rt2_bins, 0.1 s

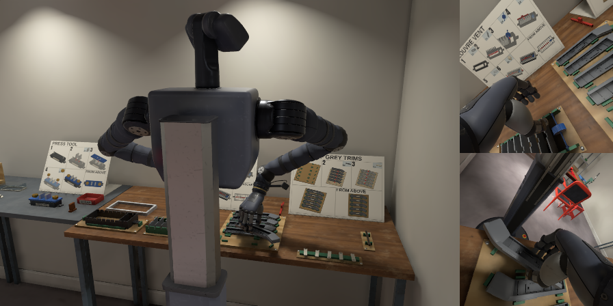R 316 -86 69, 0 0 -100, -91 42 0, 31, tips 15 24 124, 22 70 125, 4 70 125, -12 69 122, -28 68 110. L 380 149 123, 1 0 -100, -100 4 -1, 44, tips 15 -18 124, 21 -76 125, 4 -76 125, -13 -77 122, -28 -79 109. Base. Camera -929 -317 705, 94 24 -25, 25 -97 -2

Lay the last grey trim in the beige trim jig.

0 126 138 125 128 128 151 212 128 128 128 128 128 128 128 128 128 128 128 128 128 128 128 128 128 128 128 128 128 138 128 128 128 128 128 128 128 128 128 128 128 128 128 128 128 128 128 128
